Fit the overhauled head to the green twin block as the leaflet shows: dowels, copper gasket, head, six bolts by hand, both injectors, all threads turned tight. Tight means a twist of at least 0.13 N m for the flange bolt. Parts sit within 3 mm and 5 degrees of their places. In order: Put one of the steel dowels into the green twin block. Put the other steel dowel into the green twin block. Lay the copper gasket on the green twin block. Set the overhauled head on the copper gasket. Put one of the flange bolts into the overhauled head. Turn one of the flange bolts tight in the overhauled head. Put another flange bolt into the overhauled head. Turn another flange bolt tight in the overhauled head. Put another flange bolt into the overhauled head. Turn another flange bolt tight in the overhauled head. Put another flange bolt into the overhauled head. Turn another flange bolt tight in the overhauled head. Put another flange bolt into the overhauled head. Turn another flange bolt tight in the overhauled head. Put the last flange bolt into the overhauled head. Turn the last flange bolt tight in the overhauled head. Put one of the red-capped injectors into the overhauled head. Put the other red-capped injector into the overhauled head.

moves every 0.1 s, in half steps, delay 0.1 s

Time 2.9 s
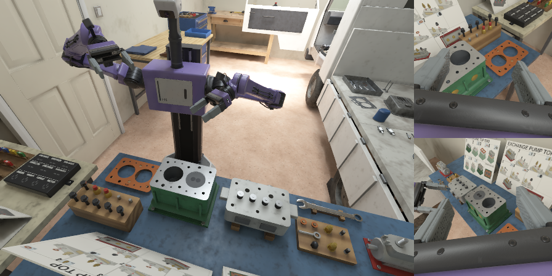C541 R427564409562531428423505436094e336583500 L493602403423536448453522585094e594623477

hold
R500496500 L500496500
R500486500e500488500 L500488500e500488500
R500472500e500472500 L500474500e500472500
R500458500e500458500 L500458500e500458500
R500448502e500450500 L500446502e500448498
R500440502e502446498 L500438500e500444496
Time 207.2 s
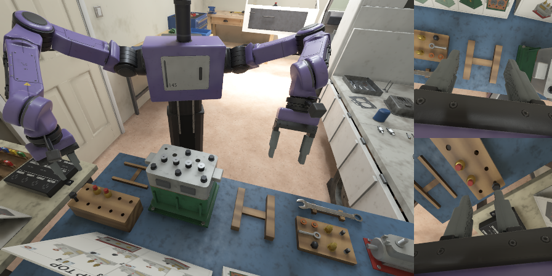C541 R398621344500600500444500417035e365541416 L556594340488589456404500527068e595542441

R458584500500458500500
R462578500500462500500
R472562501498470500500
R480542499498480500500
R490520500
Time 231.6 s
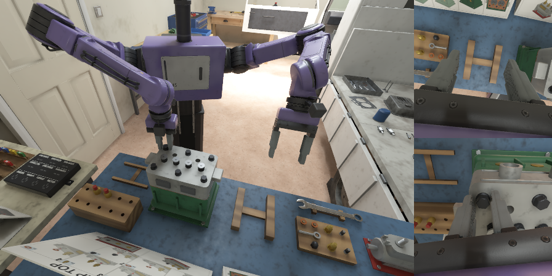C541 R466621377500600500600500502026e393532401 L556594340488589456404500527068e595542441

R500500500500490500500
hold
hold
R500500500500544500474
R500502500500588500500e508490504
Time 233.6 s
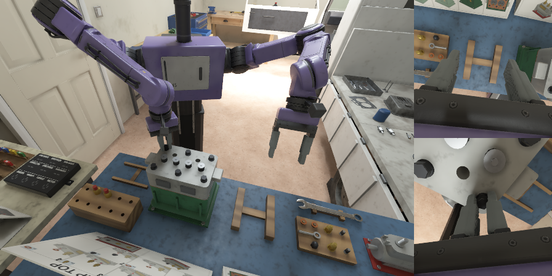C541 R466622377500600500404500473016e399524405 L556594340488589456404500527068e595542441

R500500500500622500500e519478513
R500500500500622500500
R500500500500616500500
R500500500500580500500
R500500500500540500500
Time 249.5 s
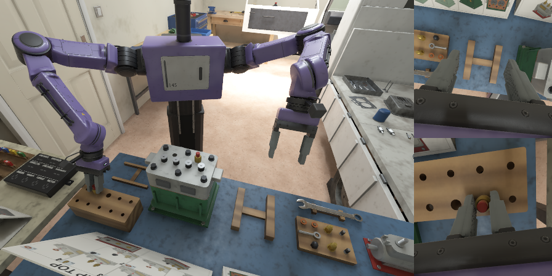C541 R403651352492593464402500521023e357552420 L556594340488589456404500527068e595542441

R500398502
R500390500
R504386500
R508384500
R514382503e501470532
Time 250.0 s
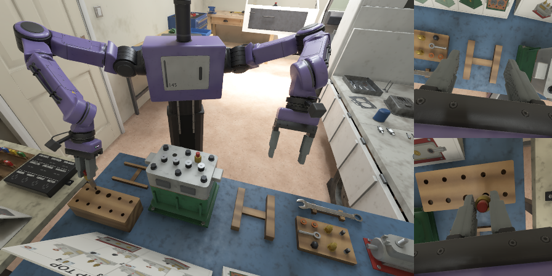C541 R403628352492593464402500521023e355545430 L556594340488589456404500527068e595542441

R520380507e493498522
R528380507e493504512
R538386510e500500498
R559404515e515486479
R583426520e526480461
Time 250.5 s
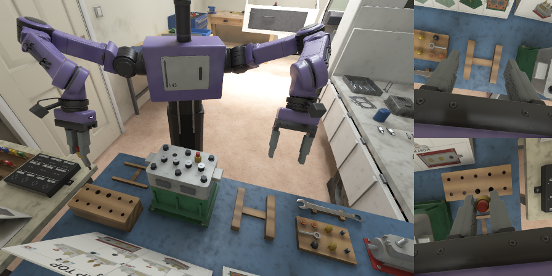C541 R409601353492593464402500521023e355543432 L556594340488589456404500527068e595542441

R605456525e538474448
R615480527e551464442
R621494529500498498500
R621498529
R621500529
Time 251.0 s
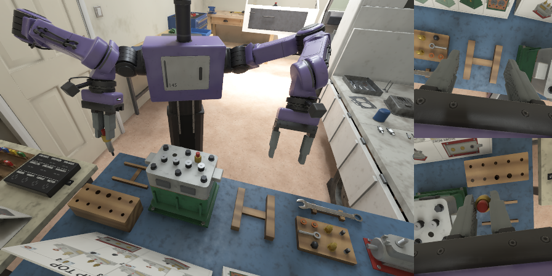C541 R433594359491593464402499521023e367534419 L556594340488589456404500527068e595542441

R621502529
R623502529
R621502531
R615500529
R603500526
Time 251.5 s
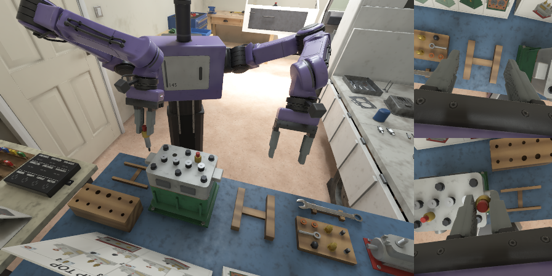C541 R461594365492593464402499521023e389525408 L556594340488589456404500527068e595542441

R577500519
R551500514
R526500507
hold
hold
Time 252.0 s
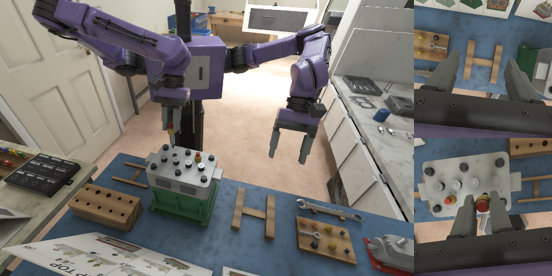C541 R475594369492593464402500521023e399524405 L556594340488589456404500527068e595542441

hold
hold
R500510500
R500524500
R500540500500498502500
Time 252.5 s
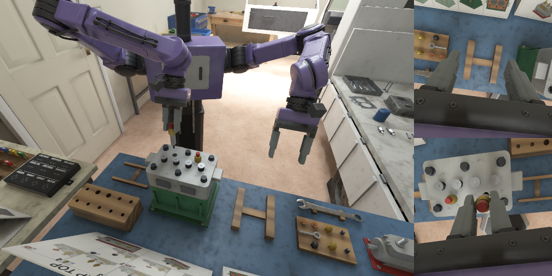C541 R475596369493593464402500521023e399525404 L556594340488589456404500527068e595542441

R502546500
R502548502
R502544502
R500540502
R500540500
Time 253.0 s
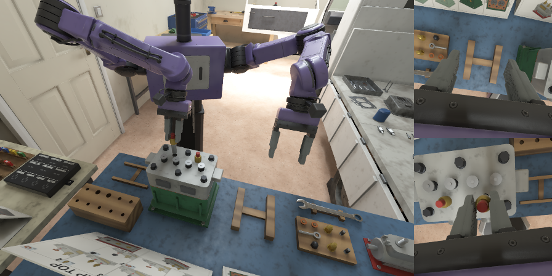C541 R475607369492593464402499520023e401528401 L556594340488589456404500527068e595542441

R498546500
R498554502
R500550502
R500540502
R500528502
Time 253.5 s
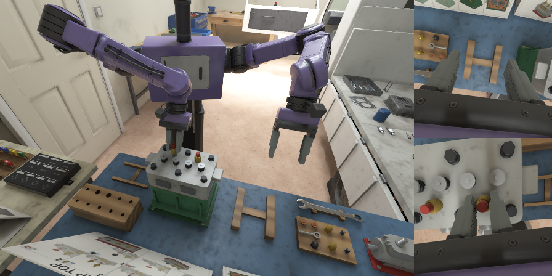C541 R475618369492593464402499520023e403532397 L556594340488589456404500527068e595542441

R500520502
R500510500
hold
hold
hold
R500506500500500500510
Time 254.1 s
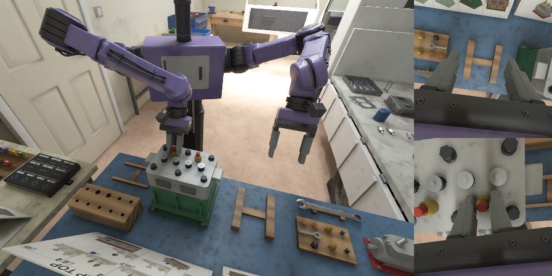C541 R475620369492593464402499520023e404533396 L556594340488589456404500527068e595542441

R500506500500500500509
R500504500
hold
R500492502
R500484502
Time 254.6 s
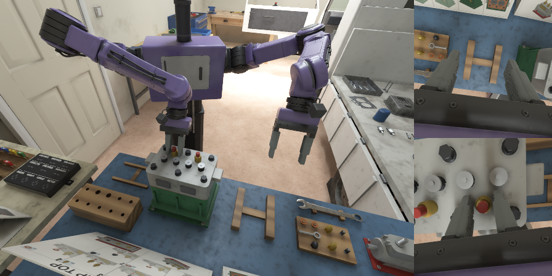C541 R475621369492593464402499520032e404533396 L556594340488589456404500527068e595542441

R500468500
R500448500
R500432498
R498424500500502500500
R496416498498504500523
